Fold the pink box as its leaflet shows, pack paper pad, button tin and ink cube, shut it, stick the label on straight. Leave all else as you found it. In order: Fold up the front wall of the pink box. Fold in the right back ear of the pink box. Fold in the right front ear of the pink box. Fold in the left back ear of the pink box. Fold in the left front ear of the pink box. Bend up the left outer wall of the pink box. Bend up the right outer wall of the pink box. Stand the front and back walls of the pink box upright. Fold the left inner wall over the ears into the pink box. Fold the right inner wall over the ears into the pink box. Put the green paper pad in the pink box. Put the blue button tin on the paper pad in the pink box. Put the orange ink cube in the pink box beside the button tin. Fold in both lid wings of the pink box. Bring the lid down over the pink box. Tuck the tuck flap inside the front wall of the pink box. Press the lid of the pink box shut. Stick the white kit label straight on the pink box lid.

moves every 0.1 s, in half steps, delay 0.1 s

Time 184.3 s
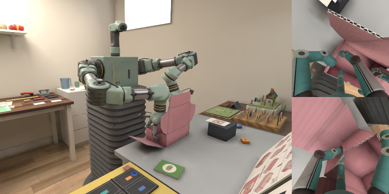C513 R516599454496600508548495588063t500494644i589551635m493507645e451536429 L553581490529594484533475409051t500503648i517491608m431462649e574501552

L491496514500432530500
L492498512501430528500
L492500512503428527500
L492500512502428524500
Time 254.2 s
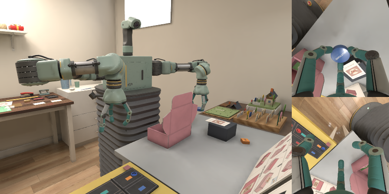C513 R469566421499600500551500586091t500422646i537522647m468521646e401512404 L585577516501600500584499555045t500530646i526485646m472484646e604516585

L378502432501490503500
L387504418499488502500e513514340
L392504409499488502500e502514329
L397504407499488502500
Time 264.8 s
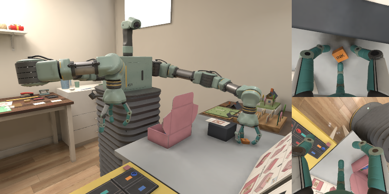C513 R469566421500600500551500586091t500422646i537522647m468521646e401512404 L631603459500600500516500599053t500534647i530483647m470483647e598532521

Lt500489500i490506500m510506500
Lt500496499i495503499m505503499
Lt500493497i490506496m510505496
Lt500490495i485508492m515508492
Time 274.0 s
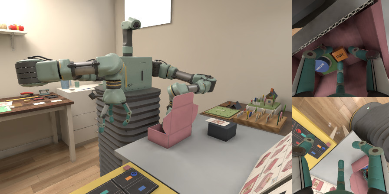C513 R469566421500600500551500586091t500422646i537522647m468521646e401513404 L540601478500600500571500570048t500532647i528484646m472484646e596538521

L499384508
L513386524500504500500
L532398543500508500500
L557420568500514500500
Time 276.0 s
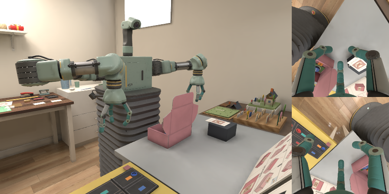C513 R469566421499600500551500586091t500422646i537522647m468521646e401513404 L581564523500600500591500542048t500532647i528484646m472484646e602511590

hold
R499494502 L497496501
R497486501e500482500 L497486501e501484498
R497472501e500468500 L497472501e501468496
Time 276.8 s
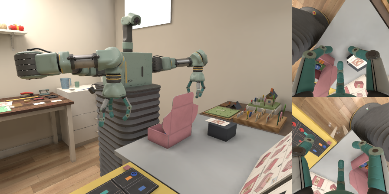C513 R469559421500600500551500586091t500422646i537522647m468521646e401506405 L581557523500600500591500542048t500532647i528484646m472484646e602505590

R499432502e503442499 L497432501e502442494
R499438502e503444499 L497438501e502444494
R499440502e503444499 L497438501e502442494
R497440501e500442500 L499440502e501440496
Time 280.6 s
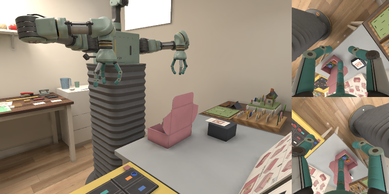C513 R456528451500600500544500590091t500422646i537522647m468521646e390474429 L560525562500600499587500549048t500532647i528484646m472484646e576473630

hold
R497496503
hold
hold
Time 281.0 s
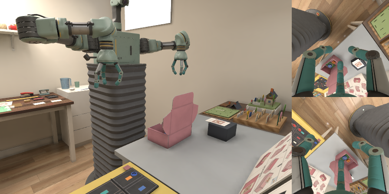C513 R457528450500600500544500590091t500422646i537522647m468521646e390474428 L561526560500600500587500549048t500532647i528484646m472484646e576473629

R497498501
L498500499
L494500498501502504500
L490502499500506506500
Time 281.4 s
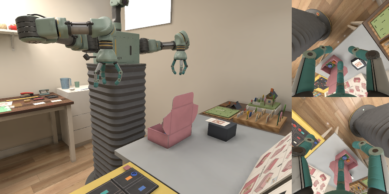C513 R456528450500600500544500590091t500422646i537522647m468521646e390474429 L560525561500600500587500549048t500532647i528484646m472484646e576473629

L483502500499508510500
L477504500497510514500
L470504500496512518500
L465504496497514522500
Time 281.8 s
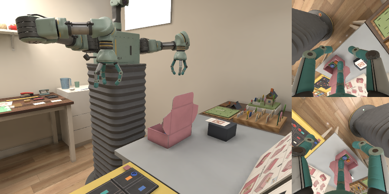C513 R457528450500600500544500590091t500422646i537522647m468521646e390474429 L559526561495600500589504546048t500532647i528484646m472484646e576473629

L459504496495518526500
L456504493494520530500
L449502493491520533500
L444500491488520536500
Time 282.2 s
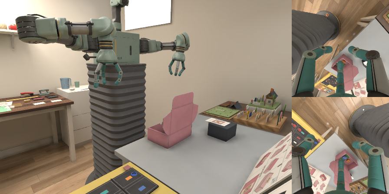C513 R456528450500600500544500590091t500422646i537522647m468521646e390474429 L553527560482598498591517537048t500532647i528484646m472484646e576475630

L440496490484520539500
L437492487481520542500
L436486484478520545500
L437480480475518548500
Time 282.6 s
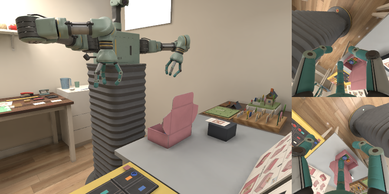C513 R456528450500600500544500590091t500422646i537522647m468521646e390474429 L543527558463593495589537525048t500532647i528484646m472484646e576477631

L436472478472516550500
L440464473469512553500
L443456470465508553500
L449448463462504555500
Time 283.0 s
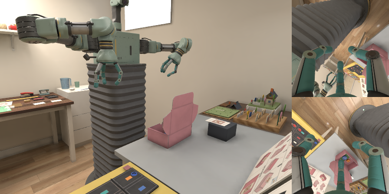C513 R457528450500600500544500590091t500422646i537522647m468521646e390474429 L533523554439578488578562511048t500532647i528484646m472484646e575480632

L458442458458498553500
L470436453456492554500
L484430450454484552500e491528514
L499428447454476552500
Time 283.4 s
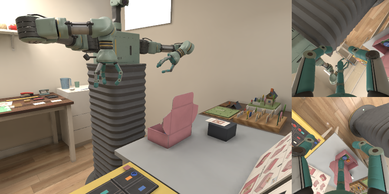C513 R456528450500600500544500590091t500422646i537522647m468521646e390474429 L525514548419553474556583494048t500532647i528484646m472484646e574483633

L516426442455468550500
L534430440456462548500
L553434438459454545500
L572442438463448540500
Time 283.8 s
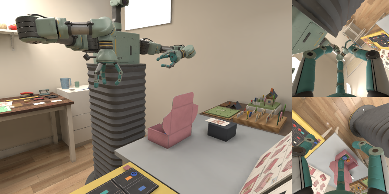C513 R456528450500600500544500590091t500422646i537522647m468521646e390474429 L526502538414521453534592479048t500532647i527484646m472484646e573487636

L591452439468442538500
L609466443472436531500
L624478448478432526500
L634492456483428518500
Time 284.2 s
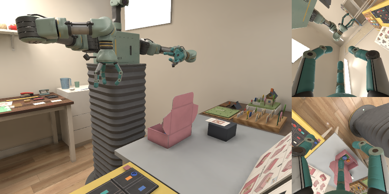C513 R456528450500600500544500590091t500422646i537522647m468521646e390474429 L539494527430493429522593470048t500532647i527484646m472484646e571489639

L642506463490426511500
L646520470496424501500
L645532478503424491500
L640540487512426479500
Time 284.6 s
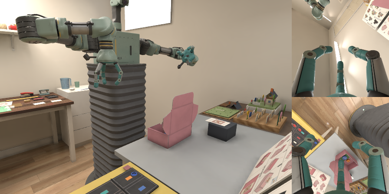C513 R457528450500600500544500590091t500422646i537522647m468521646e390474429 L562493520463483409526592472048t500532647i528484646m472484646e569491642

L630548497521432469500e495498509
L619554505530438462500e496498505
L604560511540448457500e499494504
L585564517548460453500e497498501
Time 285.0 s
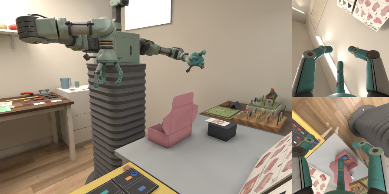C513 R457528450500600500544500590091t500422646i537522647m468521646e390474429 L587502518502496400549587497048t500532647i528484646m472484646e568491644

L566566523554472453500e497498501
L548564527557484452500e500496500
L529566531560496455500e500496500
L512566534562508456500e502494501
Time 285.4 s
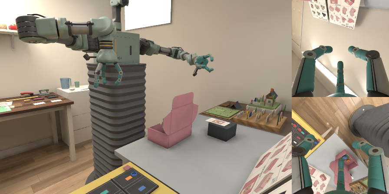C513 R457528450500600500544500590091t500422646i537522647m468521646e390473429 L598512520518517403565572525048t500532647i528484646m472484646e567490644

L495560534558520461500e503494499
L479556535555528464500e501498498
L466550537552538467500
L455542537548544470500
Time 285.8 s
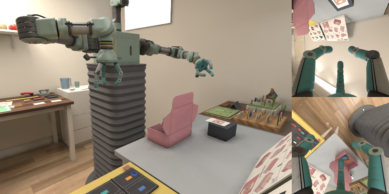C513 R457528450500600500544500590091t500422646i537522647m468521646e390474429 L599523526519542411581545538048t500532647i528484646m472484646e567489645

L448538539543552473500
L442530539538556477500
L436522537531560479500
L434512536526562481500
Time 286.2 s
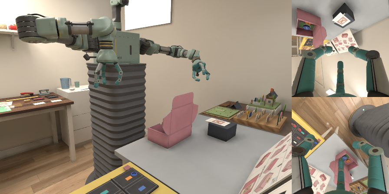C513 R457528450500600500544500590091t500422646i537522647m468521646e390473429 L592530532505561421594523525048t500532647i528484646m472484646e567488645

L433506536520564484500
L433500536513564486500
L434496536508562488500
L437492535506560489500
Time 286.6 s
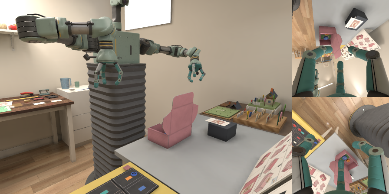C513 R457528450500600500544500590091t500422646i537522647m468521646e390473429 L581533538487571431599513494048t500532647i528484646m472484646e567487646

L439490534503558491500
L445486532498556493500
L450484529496552494500
L455482527493548495500
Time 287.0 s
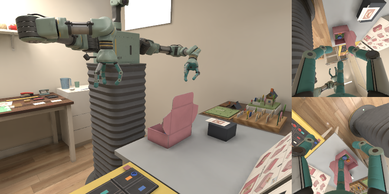C513 R457528450500600500544500590091t500422646i537522647m468521646e390473429 L572532543470573439593508463048t500532647i528484646m472484646e566486646

L458484524493542495500
L463484521493538495500
L468486519492532497500
L473486516494528498500
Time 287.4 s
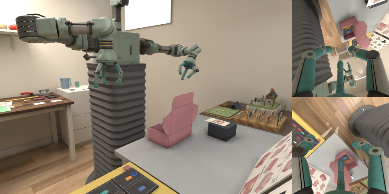C513 R457528450500600500544500590091t500422646i537522647m468521646e390473429 L565529547458572445581504442048t500532647i528484646m472484646e566485646

L478488514494522498500
L483490511496516499500
L489492507496510499500
L492494504498506499500
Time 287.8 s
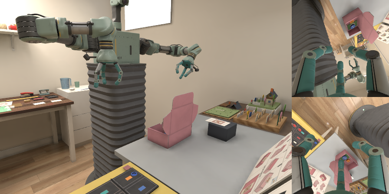C513 R457528450500600500544500590091t500422646i537522647m468521646e390473429 L561528550452571449573501432048t500532647i528484646m472484646e566485646

L495496502
hold
hold
hold
hold
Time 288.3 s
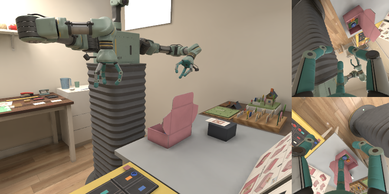C513 R457528450500600500544500590091t500422646i537522647m468521646e390473429 L560527550450571450571500430048t500532647i528484646m472484646e566485646

hold
L496498501
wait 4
R499498502
R499500504503496499500
R501500509505492498500
R502502511508488496500
R505504517510482495500
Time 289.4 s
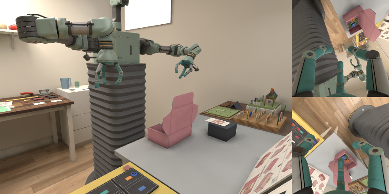C513 R457528451501600502542498591091t500422646i537522647m468521646e390474429 L560527550450571450571500430048t500532647i528484646m472484646e566485646

R507506522513478494500
R510508527516472491500
R512506532519468488500
R515506537523464483500
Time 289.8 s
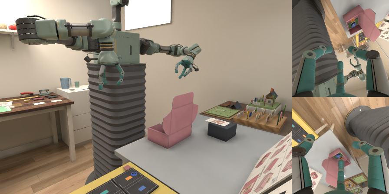C513 R459529455504599510528489595091t500422646i537522647m468521646e389475429 L560527550450571450571500430048t500532647i528484646m472484646e566485646

R517504542526462479500
R520502545528458474500e489514502 Le503504499
R525500549529456470500e489516502
R529496550531454464500e489514502
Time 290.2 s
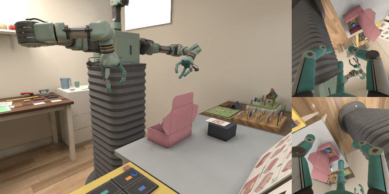C513 R462530461511596524508475597091t500422646i537522647m468521646e388478429 L560527550450571450571500430048t500532647i528484646m472484646e566485646

R532490554532456458500e490516505
R537484553532458452500
R542476550532460445500
R547468546530464438500
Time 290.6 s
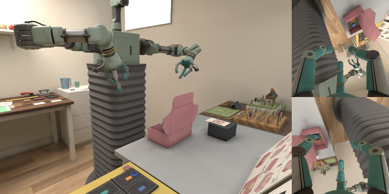C513 R468529470523587544478461589091t500422646i537522647m468521646e386480430 L560527550450571450571500430048t500532647i528484646m472484646e566485646

R552460539527468433500e481520506
R555454530525476428500e480518508
R560448517521484422500e478516509
R563444501516494419500
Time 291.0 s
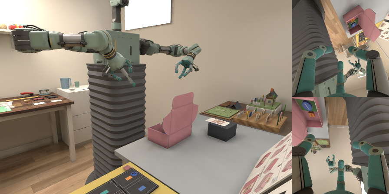C513 R477522476542567561449462577091t500422646i537522647m468521646e383483431 L560527550450571450571500430048t500532647i528484646m472484646e566486646

R565440482510504417500
R564440461503516418500e476522513
R563444439496526420500e475516512
R559450417488538426500e472512514
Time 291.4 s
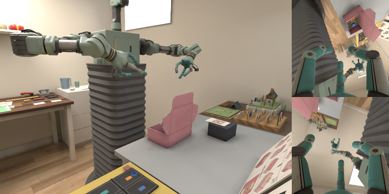C513 R488513474567540563438483577091t500422646i537522647m468521646e379487433 L560527550450571450571500430048t500532647i528484646m472484646e566485646

R553460398479548433500e474516514
R544472380471556443500e474518514
R534486366467564455500e476516513
R520502357462568468500e481516512
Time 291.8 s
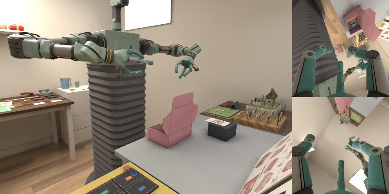C513 R497506457590518540458512590091t500422646i537522647m468521646e375489435 L560527550450571450571500430048t500532647i528484646m472484646e566485646

R508516355462570482500
R494530358463568498500e489512509
R482542369465564509500e489508507
R472554385471560522500e492510506
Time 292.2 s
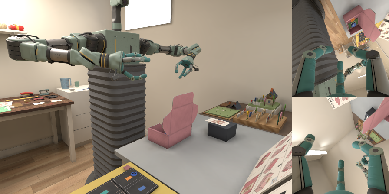C513 R499508434599512503493533594091t500422646i537522647m468521646e371491437 L560527550450571450571500430048t500532647i528484646m472484646e566485646

R463562398476552532500e494506504
R459562418482544538500e495504502
R453564433489534543500e497506503
R451562447496528543500e499504502
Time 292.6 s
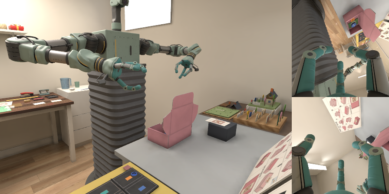C513 R494518417593526473513545588091t500422646i537522647m468521646e370492438 L560527550450571450571500430048t500532647i528484646m472484646e566485646

R448560461502520543500e495500502
R448556473506514542500e495500502
R446550484511508542500e495498502
R447546494513502541500e495496502
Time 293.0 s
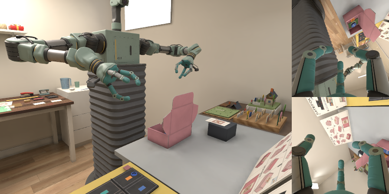C513 R486528410581546464512548587091t500422646i537522647m468521646e369492439 L560527550450571450571500430048t500532647i528484646m472484646e566485646

R447542505517498538500e495494502
R449536514519492536500e495494502
R452532523520488533500e492496504
R455524533521484531500e495496502
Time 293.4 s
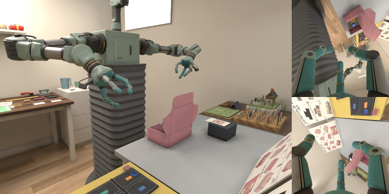C513 R478536410570565470501542591091t500422646i537522647m468521646e367491439 L560527550450571450571500430048t500532647i528484646m472484646e566485646

R456520540522480527500e492496504
R460512548524476523500e492496504
R463506551523472519500
R466500554524470517500
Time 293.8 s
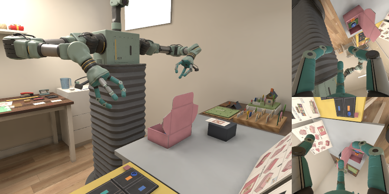C513 R471539416562577485486530595091t500422646i537522647m468521646e366490440 L560527550450571450571500430048t500532647i528484646m472484646e566485646

R470494557523470512500
R471488558522468510500
R473484558521468505500
R474480557522466503500
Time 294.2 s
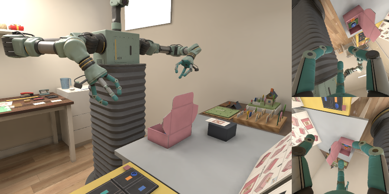C513 R466539426557582505469517594091t500422646i537522647m468521646e364488441 L560527550450571450571500430048t500532647i528484646m472484646e566485646

R475478555521466501500e499504502
R477476553519466500500
R478476552518468498500
R479474548517470495500
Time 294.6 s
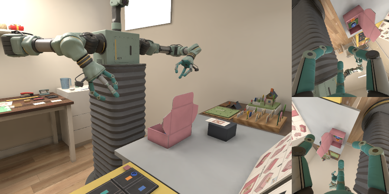C513 R462536436554580526451506587091t500422646i537522647m468521646e363487442 L560527550450571450571500430048t500532647i528484646m472484646e566486646

R480472544515472494500
R482474540513474494500
R483474536511476493500
R484476533511478493500
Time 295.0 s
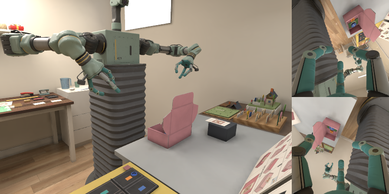C513 R460532442552577538440502580091t500422646i537522647m468521646e362487442 L560527550450571450571500430048t500532647i528484646m472484646e566486646

R486478527511482493500
R488480523508484494500
R491482520506488494500
R492486516504490495500
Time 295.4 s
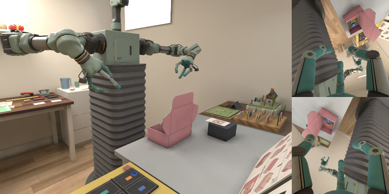C513 R458529446550573547432500573091t500422646i537522647m468521646e362486442 L560527550450571450571500430048t500532647i528484646m472484646e566486646

R494488513503492497500
hold
hold
hold
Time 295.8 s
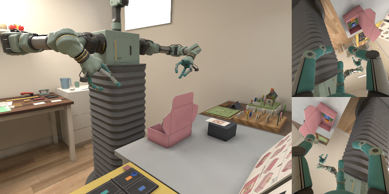C513 R457527448550571550429500571091t500422646i537522647m468521646e362486443 L560527550450571450571500430048t500532647i528484646m472484646e566486646

hold
hold
hold
R499498504
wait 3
R535512485501500498500t500507501i498498500m500497501 L516510467t500497500i498501500m502501500
R571524465t500523500i491494500m507493501 L534524431t500494500i496502500m504502500
